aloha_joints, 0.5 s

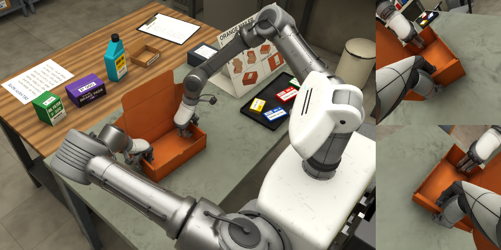R joints 95 53 -128 88 -46 33 118, 586 -205 45, -4 -34 -94, 10 93 -34, 14, tips 16 33 133, 23 64 133, 6 64 132, -11 47 61. L joints 97 34 -134 82 -2 27 80, 617 41 31, 2 12 -99, 10 99 12, 3, tips 18 -44 133, 25 -63 133, 7 -64 133, -11 -64 130. Torso joints 712. Base. Camera -33 510 1087, 46 -51 -73, -75 -66 -1
[1.695, 0.588, -2.342, 1.430, -0.030, 0.475, 1.398, 0.03, 0.018, -0.044, 0.133, 0.025, -0.063, 0.133, 0.007, -0.064, 0.133, -0.011, -0.064, 0.130, 1.658, 0.919, -2.228, 1.543, -0.799, 0.576, 2.051, 0.14, 0.016, 0.033, 0.133, 0.023, 0.064, 0.133, 0.006, 0.064, 0.132, -0.011, 0.047, 0.061, 0.712, 0.000, 0.000, 0.000]

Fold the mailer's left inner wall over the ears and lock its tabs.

[1.679, 0.577, -2.344, 1.417, -0.028, 0.474, 1.395, 0.00, 0.023, -0.082, 0.111, 0.022, -0.044, 0.125, 0.006, -0.056, 0.130, -0.011, -0.060, 0.129, 1.627, 1.188, -2.065, 1.749, -0.696, 0.496, 1.977, 0.30, 0.015, 0.027, 0.134, 0.025, 0.074, 0.135, 0.006, 0.074, 0.135, -0.011, 0.044, 0.071, 0.711, 0.000, 0.000, 0.000]
